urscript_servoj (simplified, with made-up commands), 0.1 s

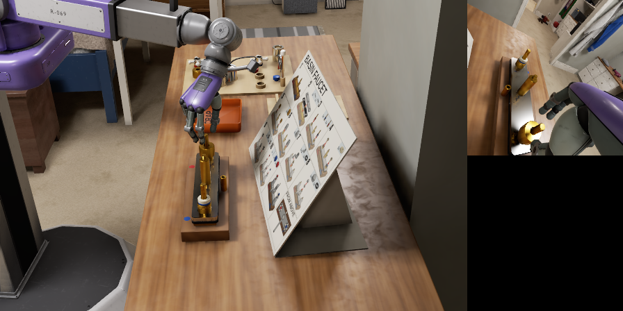R joints 15 86 142 -36 -95 104, 607 -267 121, 0 0 -100, -49 -87 0, 41, tips 13 20 122, 24 75 123, 6 76 123, -8 29 66, -17 31 57. Torso joints 708. Camera 832 -1480 824, -11 84 -53, 99 11 -4
servoj([0.2652, 1.4964, 0.142, -0.6274, -1.6596, 1.8146])
rq_move(143)
set_thumb([0.013, 0.020, 0.122])
set_index([0.024, 0.075, 0.123])
set_middle([0.006, 0.076, 0.123])
set_ring([-0.008, 0.029, 0.066])
set_little([-0.017, 0.031, 0.057])
set_torso([0.708])

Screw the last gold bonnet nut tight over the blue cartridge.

servoj([0.2661, 1.5241, 0.140, -0.6297, -1.6827, 1.7979])
rq_move(130)
set_thumb([0.015, 0.018, 0.122])
set_index([0.024, 0.079, 0.123])
set_middle([0.006, 0.077, 0.123])
set_ring([-0.009, 0.029, 0.069])
set_little([-0.017, 0.032, 0.067])
